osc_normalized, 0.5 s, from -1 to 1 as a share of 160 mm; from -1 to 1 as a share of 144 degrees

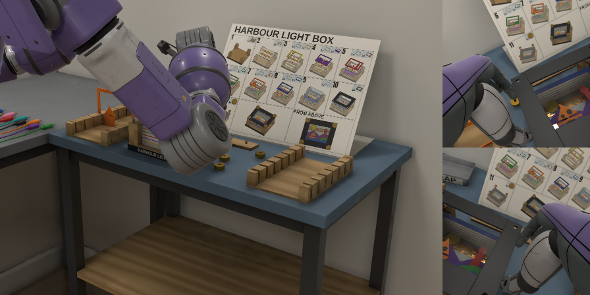R 534 -91 105, 2 25 -97, 100 -1 2, 32, tips 14 14 124, 14 79 125, 6 44 74, -10 40 66. L 540 93 107, 1 -26 -97, -100 4 -2, 32, tips 14 -14 124, 15 -79 125, 6 -43 75, -10 -40 66. Base. Camera -519 -898 503, 77 55 -34, 59 -81 2

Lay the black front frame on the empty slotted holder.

[0.052, -0.390, 0.131, 0.001, -0.001, 0.004, 0.34, 0.000, 0.000, 0.000, 0.000, 0.000, 0.000, 0.000, 0.000, 0.000, 0.000, 0.000, 0.000, 0.041, -0.393, 0.130, -0.002, 0.002, 0.003, 0.33, 0.000, 0.000, 0.000, 0.000, 0.000, 0.000, 0.000, 0.000, 0.000, 0.000, 0.000, 0.000, 0.000, 0.000, 0.000]
